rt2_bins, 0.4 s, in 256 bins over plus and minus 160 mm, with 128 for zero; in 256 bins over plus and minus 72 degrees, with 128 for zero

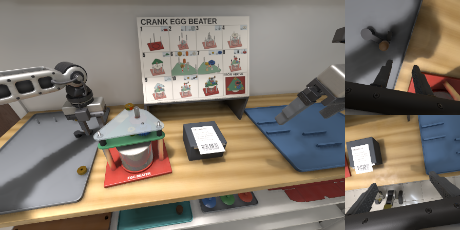R 376 -300 227, 34 6 -94, 18 -98 0, 110. L 521 268 58, 0 0 -100, 19 -98 0, 43. Base. Camera 127 -2 420, 80 -2 -60, -2 -100 0

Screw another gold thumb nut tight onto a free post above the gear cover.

0 128 128 128 128 128 128 0 94 129 136 128 127 176 156 128 128 128
